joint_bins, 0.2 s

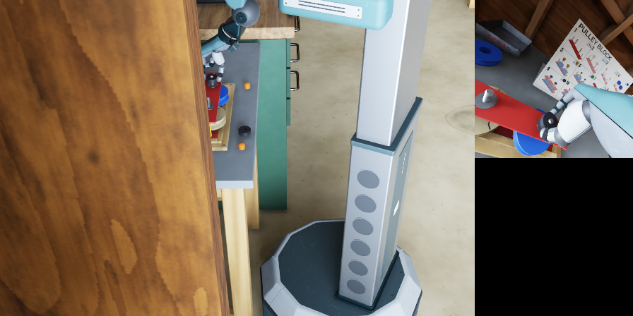R joints -9 73 128 -57 0, 412 72 961, -1 0 -100, 99 16 -1, 16, tips 15 24 124, 16 68 125, 6 44 64. Torso joints 966. Base. Camera -408 1299 1847, 40 -66 -63, -87 -48 -6

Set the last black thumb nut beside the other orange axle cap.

128 124 132 128 128 5 128 128 128 128 128 128 128 128 128 128 128 128 128
